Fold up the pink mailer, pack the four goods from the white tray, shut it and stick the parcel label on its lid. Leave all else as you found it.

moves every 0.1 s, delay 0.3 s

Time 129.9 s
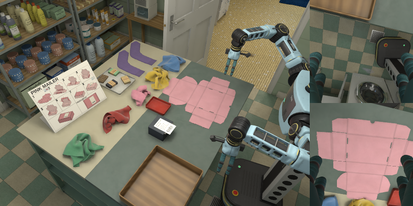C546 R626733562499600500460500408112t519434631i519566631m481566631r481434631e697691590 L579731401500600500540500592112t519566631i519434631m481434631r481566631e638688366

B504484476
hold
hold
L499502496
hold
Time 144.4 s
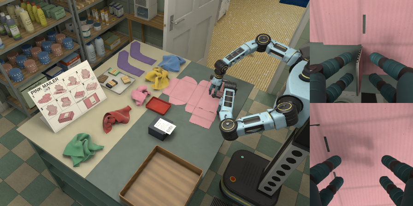C546 R609792560500600500446500416058t519463631i519537631m481537631r481463631e676711587 L613794513500600500546500589021t519518631i519481631m481481631r481519631e600745438

Lt500495500i500505500m500505500r500495500
Lt500495500i500505500m500505500r500495500
Lt500495500i500505500m500505500r500495500
Lt500495500i500505500m500505500r500495500
Lt500499500i500506500m500505500r500495500
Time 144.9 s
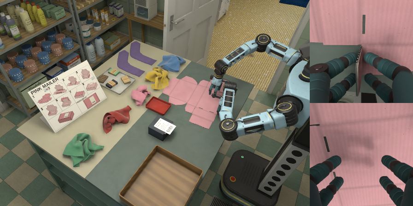C546 R609792560500600500446500416058t519463631i519537631m481537631r481463631e676711587 L613794513500600500546500589006t519510631i519488631m481488631r481511631e600745438

Lt500490495i500515493m500514493r500487493
Lt500481488i500528482m500527483r500474483
Lt500474482i500536471m500535472r500464471
Lt500475483i500535472m500534473r500466473
Lt500476484m500534474
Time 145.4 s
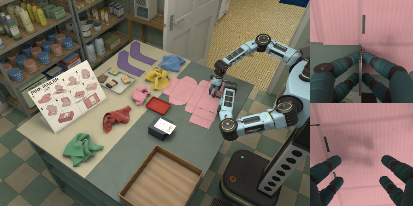C546 R609792560500600500446500416058t519463631i519537631m481537631r481463631e676711587 L613794513500600500546500589000t519506631i519493631m481493631r481506631e600745438

Lr500467474
hold
L501499499
hold
hold
L502499499
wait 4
R507500495 L504499496
R512501490 L507499492500501500500
R516502487 L510499485500504500500
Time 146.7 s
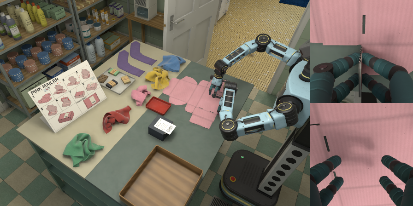C546 R609792560500600500446500416058t519463631i519537631m481537631r481463631e676711587 L614794512500600500546500589000t519505630i519493631m481493630r481506630e600745438

R517502486 L510499482500507500500
R514501488 L506500485500507500500
R511501491 L501500491500506500500t500482490i500528481m500527482r500473482
R507501495 Lt500494497i500511495m500510495r500490495
Lt500501500i500499500m500499500r500501500
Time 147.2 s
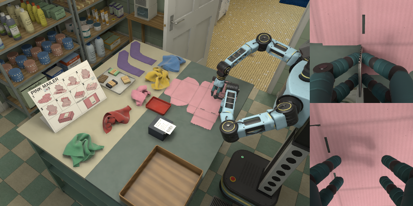C546 R614793555499600500446500416058t519463631i519537631m481537631r481463631e678710589 L616794508500600500550500587000t519505630i519493631m481493630r481506630e600744433

Lt500503500i500497500m500497500r500503500
Lt500505500i500496500m500495500r500504500
Lt500512500i500489499m500488500r500512500
Lm500490500
Li500493500m500494500r500508500
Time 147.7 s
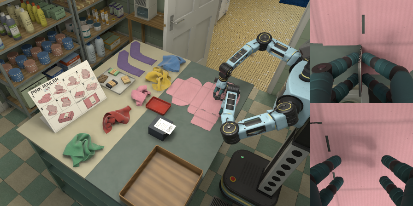C546 R616793554500600500446500416058t519463631i519537631m481537631r481463631e678710589 L616794507500600500553500585002t519508630i519490631m481490631r481509631e600744432

Li500498500m500498500r500503500
hold
L501498499t500506500i500494500m500494500r500506500
L501488499
L501476499
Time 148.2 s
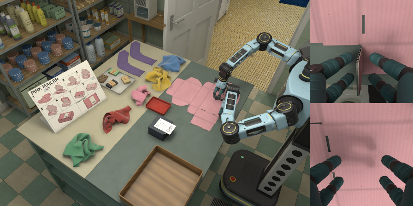C546 R616793554500600500446500416058t519463631i519537631m481537631r481463631e678710589 L616794507500600500553500585023t519519630i519480631m481481631r481519631e600744432

L501465500
L501461500
L501471500
L501484500
hold
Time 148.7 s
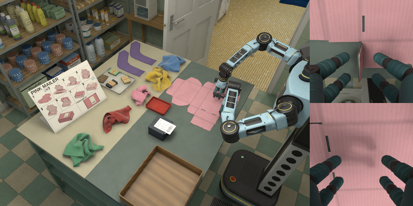C546 R616793554500600500446500416058t519463631i519537631m481537631r481463631e678710589 L616785506500600501553500585034t519525631i519475631m481475631r481525631e598741433

hold
hold
R500506500 L487498504501500499500
R500513499500499500500 L471497508502500499500
R499519499500498500500 L454498512503500498500
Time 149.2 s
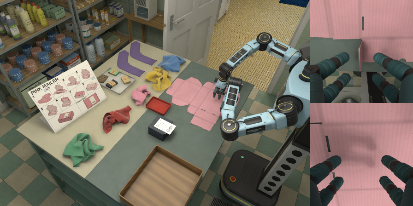C546 R616793554500600500446500416058t519463631i519537631m481537631r481463631e678710589 L616781506500600500553500585035t519525631i519475631m481475631r481525631e598739433

R498519499500498500500 L445501514504499498500
R499517500 L440505515504499498500
R500515500 L438508515505499498500
R501512500 L437510516505499498500
R502509500 L438511516505499499500
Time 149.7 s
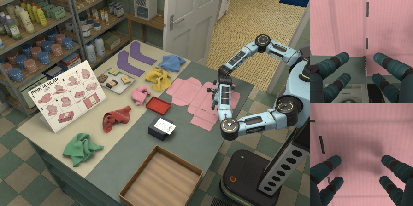C546 R615800554500600500448500415058t519463631i519537631m481537631r481463631e676714588 L598781511503600504553495585035t519525631i519475631m481475631r481525631e597737433

R502507500 L441518516505499499500
L446526515505499499500
L458534513504499499500
L471538510504499500500
L485536507503500500500
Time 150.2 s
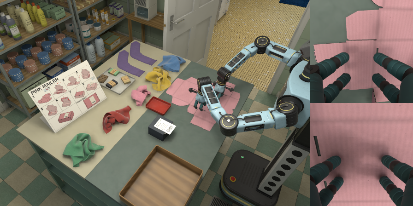C546 R615802554500600500448500415058t519463631i519537631m481537631r481463631e676715587 L573787518508599510551487585035t519525631i519474631m481475631r481525631e597737441

L494531505503500500500
L499521504
L503513505
L505506507
Ri500499501 L506503508
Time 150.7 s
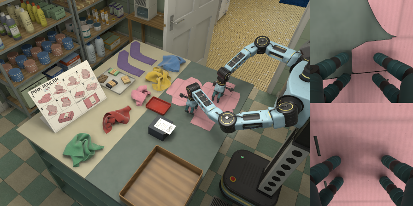C546 R615802554500600500448500415058t519463631i519537631m481537631r481463631e676715587 L565801521510599514551483584035t519525631i519474631m481475631r481525631e599742447

Rm500500501 L506503509
L505503509t500500501i500501501
L504501506
R502507500500499500500t500502500 L503498504
L502496502i500504500
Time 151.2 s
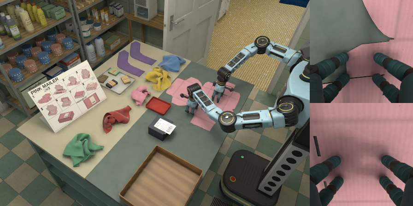C546 R615802553500600500448500415058t519462631i519537631m481537631r481463631e676715587 L567801523508599514551483585036t519525631i519473631m481473631r481525631e599742449

L501493501i500505500m500503501
Rm500501500 L502487502
Rt500502501r500500501 L503481504i500505499m500504500
Ri500501500 L505477508
Ri500501500 L508475511m500505499
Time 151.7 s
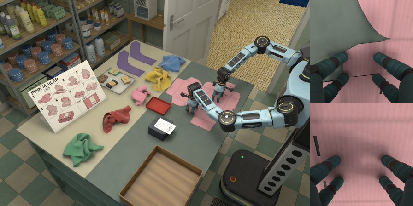C546 R615802554500600499448499414058t519462631i519537631m481537631r481463630e676715588 L567799524509599515551483584036t519525631i519473632m481473632r481525631e599741449

L511475517i500506499
Rt500503500m500502500 L514476521
Rr500499500 L517479526i500507498m500506498
Ri500501500 L519484530m500507498
L521492533i500508498m500508498
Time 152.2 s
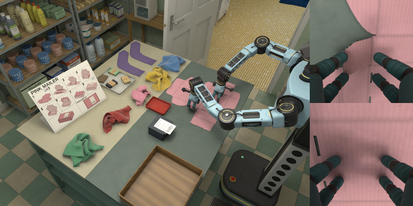C546 R615802553500600500448500414058t519462631i519537631m481536631r481463631e676715587 L570788529508599514551483585037t519525631i519472632m481472632r481525631e598737451

L522500534
L521508533
L518513529i500500501m500500501
Rm500501501r500498501 L515518523503500498500i500497502m500497502
L511522517506500497500i500495502m500495502
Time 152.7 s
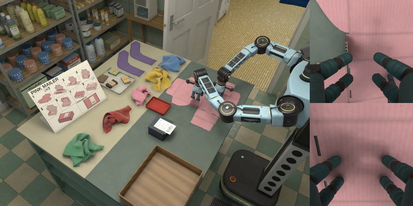C546 R615802554500600500448500414058t519463631i519538631m481538631r481464631e675715587 L577785541509599514551484584028t519525631i519482629m481481629r481525631e600735462

Ri500499501r500497501 L507527510508500495500i500493502m500493502
L503530504510499495500i500491502m500491502
Ri500498500 L499527499509499494500i500489503m500489503
L499519498509499495500i500491501m500494501
Rt499501500i500498500m500500501r500496500 L500510499506500497500
